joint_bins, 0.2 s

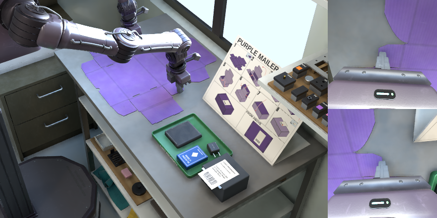R joints 61 13 -77 28 -58 -17 95, 629 -192 16, 14 3 -99, 0 -100 -3, 0. L joints 61 11 -77 26 -59 -17 95, 630 185 16, 14 -2 -99, -1 -100 2, 0. Torso joints 805. Base. Camera -205 -1352 1282, 39 60 -69, 84 -54 1

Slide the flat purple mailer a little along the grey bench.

128 141 131 152 122 121 137 0 127 143 131 155 122 121 138 0 128 128 128 128
